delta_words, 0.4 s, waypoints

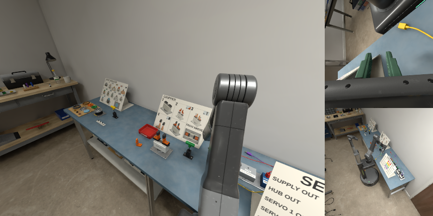R 309 571 306, -6 53 -84, -48 73 49, 28. Base. Camera 685, 0 50 87, 100 0 0

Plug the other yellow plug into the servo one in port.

R left 72 down 29 near 19 tipnear 2 ccw 27 tipleft 30
